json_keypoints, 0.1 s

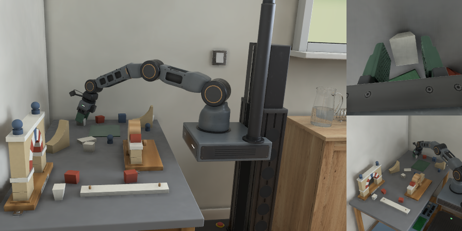R 669 -341 40, 36 -13 -93, -33 -95 0, 48. Base. Camera 504 1375 510, -18 -95 -25, -98 17 5
{"arm": {"points": [626.2, -325.7, 150.7, 680.2, -308.8, 39.6, 658.1, -372.8, 39.8]}, "base": [0.0, 0.0, 0.000]}

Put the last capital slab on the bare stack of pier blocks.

{"arm": {"points": [629.5, -327.7, 137.5, 684.0, -310.5, 26.7, 661.9, -374.6, 26.6]}}
